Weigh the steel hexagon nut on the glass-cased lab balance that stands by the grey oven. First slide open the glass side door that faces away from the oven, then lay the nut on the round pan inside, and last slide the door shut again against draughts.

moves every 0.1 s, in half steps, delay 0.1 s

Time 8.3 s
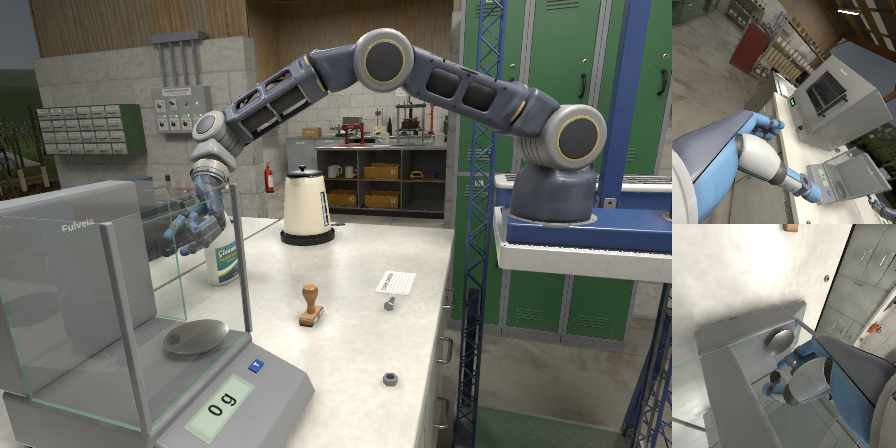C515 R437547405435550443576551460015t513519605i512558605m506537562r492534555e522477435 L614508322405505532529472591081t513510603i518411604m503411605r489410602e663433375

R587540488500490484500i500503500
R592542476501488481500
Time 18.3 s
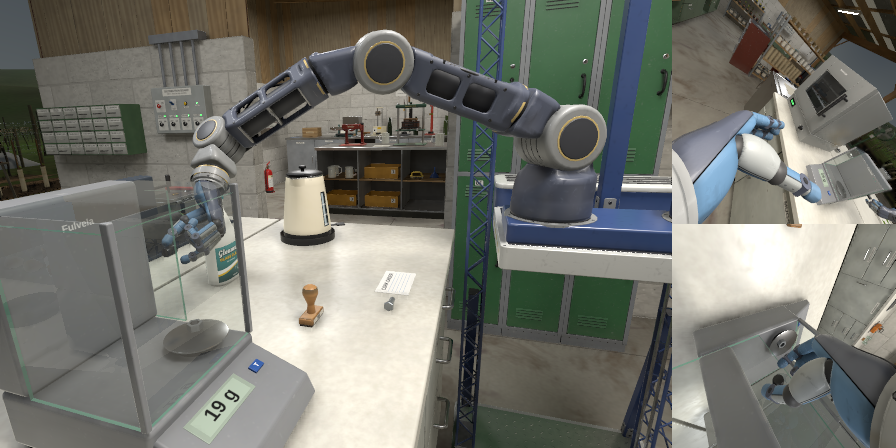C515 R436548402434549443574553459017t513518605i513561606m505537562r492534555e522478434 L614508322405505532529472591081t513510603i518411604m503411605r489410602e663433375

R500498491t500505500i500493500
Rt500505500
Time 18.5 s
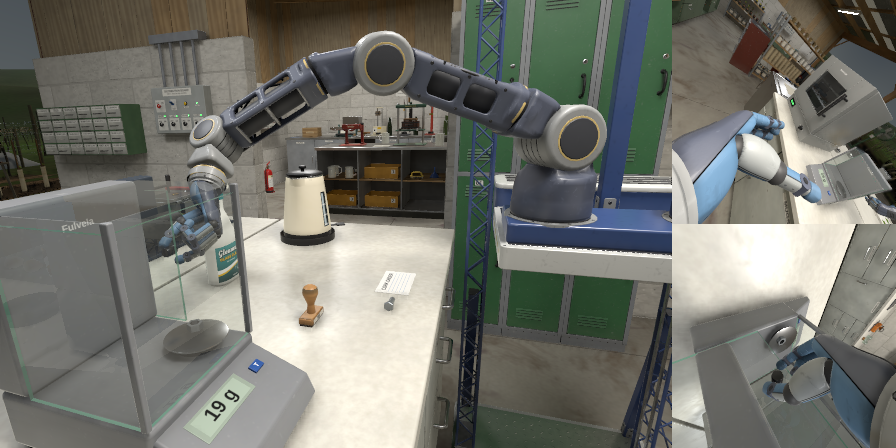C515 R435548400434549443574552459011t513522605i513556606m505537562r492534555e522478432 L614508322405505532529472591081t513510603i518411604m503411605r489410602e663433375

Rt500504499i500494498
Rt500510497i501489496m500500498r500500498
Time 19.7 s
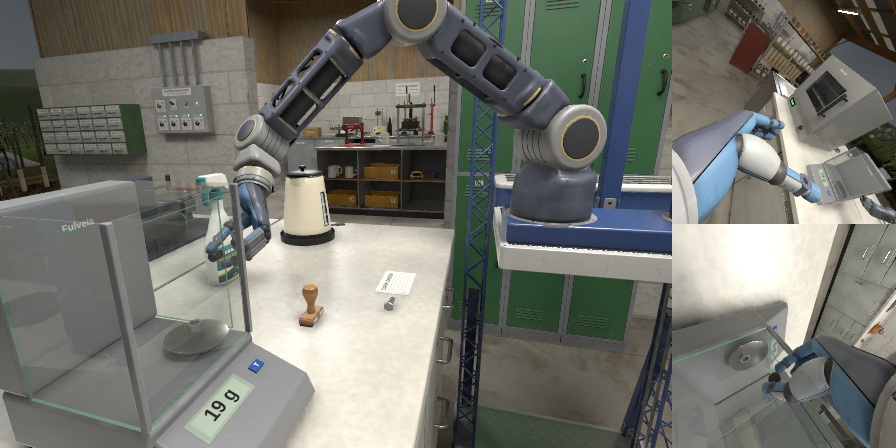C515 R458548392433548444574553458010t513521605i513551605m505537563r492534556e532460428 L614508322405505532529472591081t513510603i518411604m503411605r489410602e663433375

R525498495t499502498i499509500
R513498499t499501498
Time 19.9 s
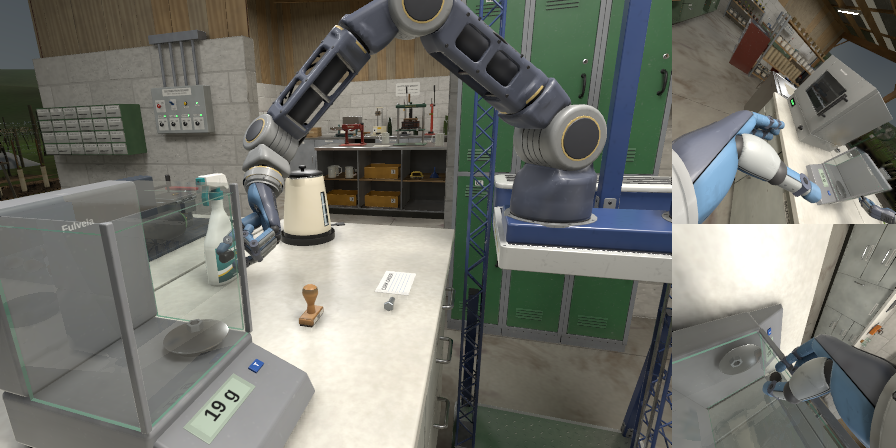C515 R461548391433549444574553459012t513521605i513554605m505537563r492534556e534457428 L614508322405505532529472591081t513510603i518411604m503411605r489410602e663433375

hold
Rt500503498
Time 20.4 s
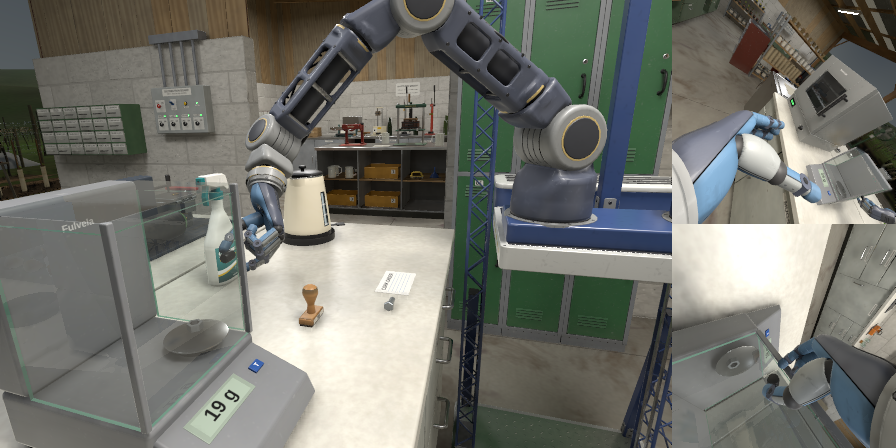C515 R462548391434549443574553459017t512519604i512560605m505537563r492534556e535456428 L614508322405505532529472591081t513510603i518411604m503411605r489410602e663433375

R514490524t500488500i500513500
R526480547t501486500
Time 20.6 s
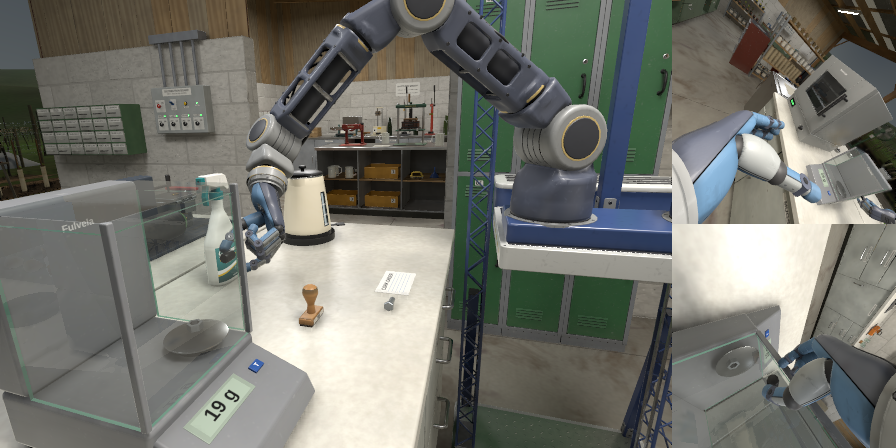C515 R463548391434549443574553459020t512517604i512563605m505537563r492534556e535456428 L614508322405505532529472591081t513510603i518411604m503411605r489410602e663433375

R541462562
R557450565t500495501
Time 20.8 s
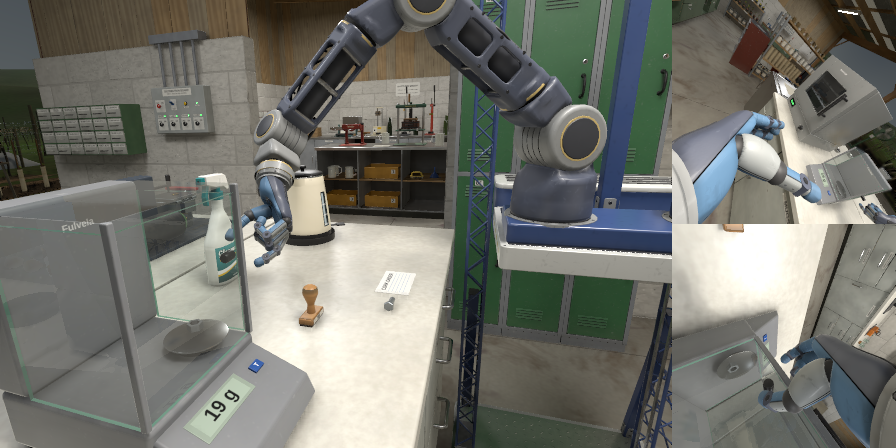C515 R466546397434549443574553459034t512508604i512572605m505537563r492534556e537454430 L614508322405505532529472591081t513510603i518411604m503411605r489410602e663433375

R560444558t500499501
R555448549
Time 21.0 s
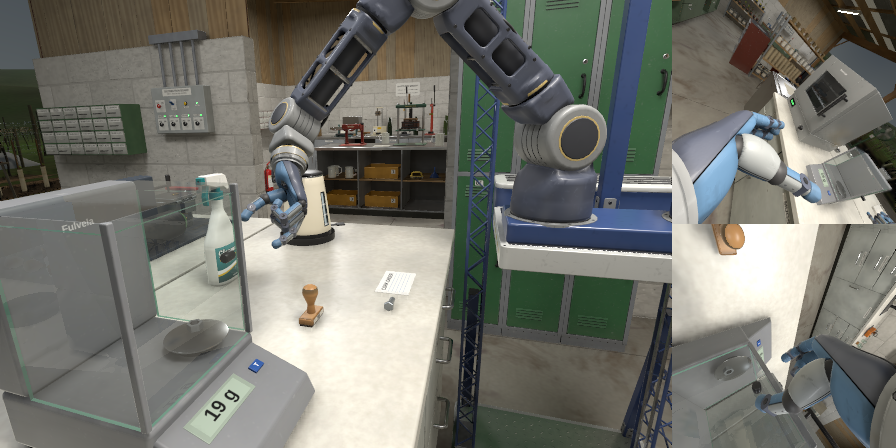C515 R472540404433549443574553459038t512505604i512573605m505537563r492534556e542448434 L614507322405505532529472591081t513510603i518411604m503411605r489410602e663433375

R541460537
R527474524
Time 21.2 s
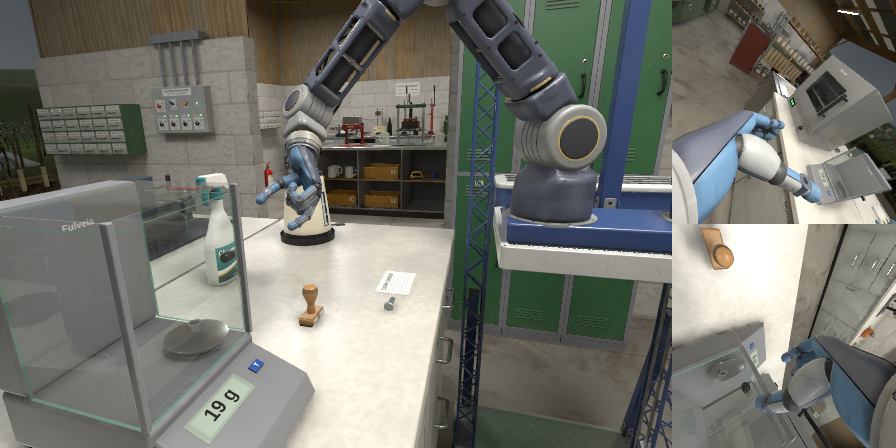C515 R477535409433548443574553459037t512505605i512573605m505537563r492534556e548442436 L614508322405505532529472591081t513510603i518411604m503411605r489410602e663433375

R513486511
hold
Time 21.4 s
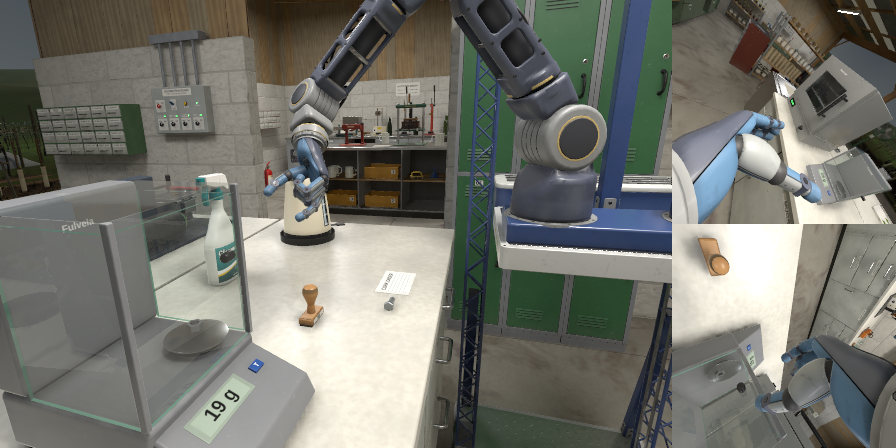C515 R479533410433549443574553459037t512505605i512573605m505537563r492534556e551440437 L614508322405505532529472591081t513510603i518411604m503411605r489410602e663433375

R501498502
hold
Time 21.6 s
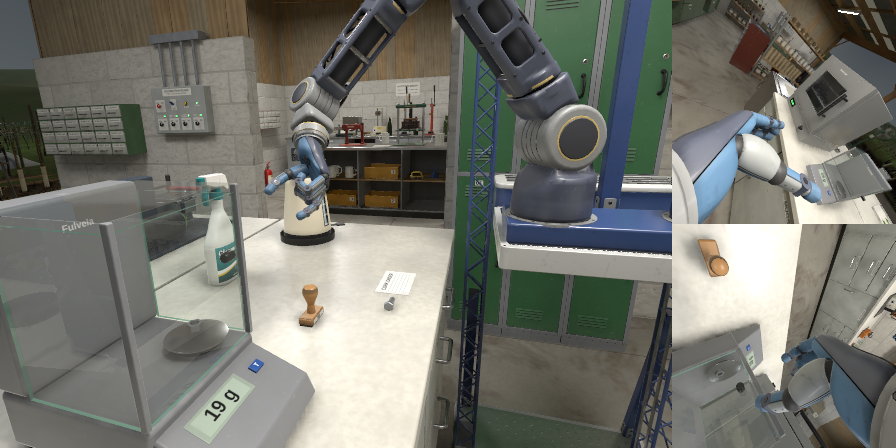C515 R480533411434549443574553459037t512505605i512573605m505537563r492534556e551440437 L614508322405505532529472591081t513510603i518411604m503411605r489410602e663433375

hold
hold
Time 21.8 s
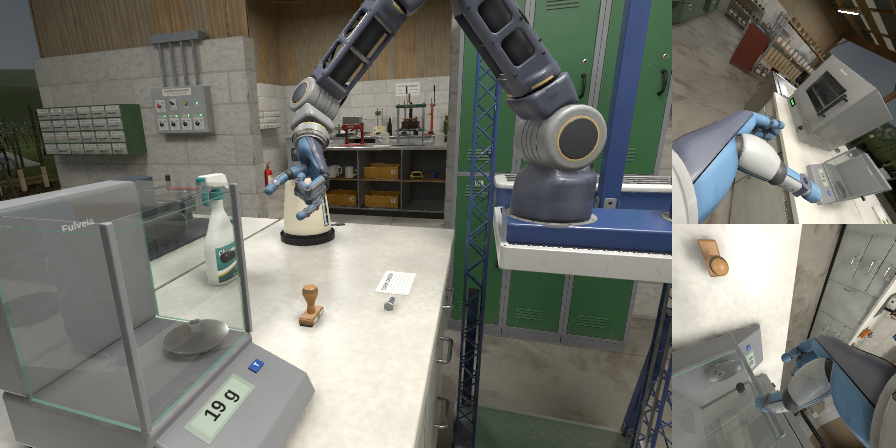C515 R480533411434549443574553459037t512505605i512573605m505537563r492534556e551440437 L614508322405505532529472591081t513510603i518411604m503411605r489410602e663433375

hold
hold
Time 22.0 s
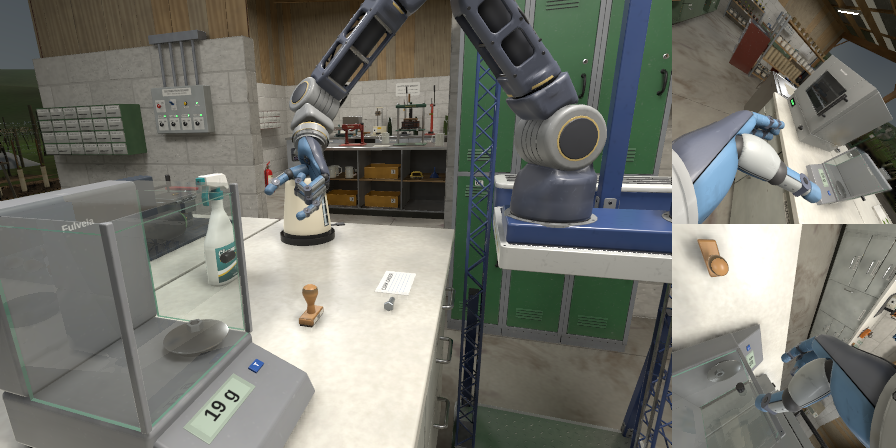C515 R480533411434549443574553459037t512505605i512573605m505537563r492534556e551440437 L614508322405505532529472591081t513510603i518411604m503411605r489410602e663433375

hold
hold
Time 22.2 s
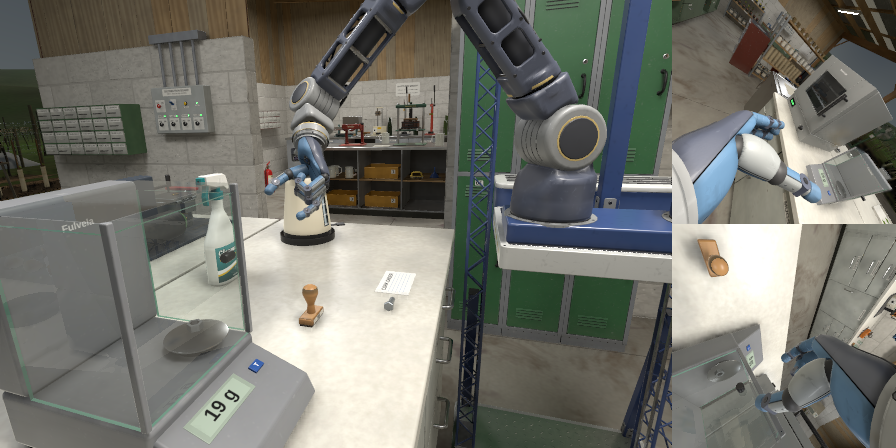C515 R480533411434549443574553459037t512505605i512573605m505537563r492534556e551440437 L614508322405505532529472591081t513510603i518411604m503411605r489410602e663433375

done
